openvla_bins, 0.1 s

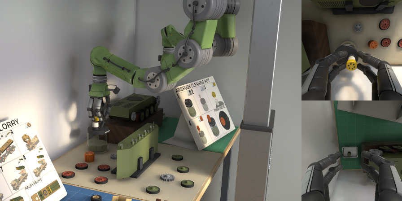R 87 -105 2201, -4 97 24, -36 21 -91, 50, tips 18 -33 147, 18 33 147, -18 33 146, -18 -33 147. L -215 70 1728, -3 97 23, -40 20 -90, 22, tips 19 20 145, 18 -18 145, -18 -21 147, -18 22 147. Base. Camera 639, 4 -97 -24

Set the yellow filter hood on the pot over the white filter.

128 128 128 128 128 128 101 128 128 128 128 128 128 128 128 128 128 128 128 128 131 129 128 128 128 45 128 128 128 128 128 128 128 128 128 128 128 128 128 128 128
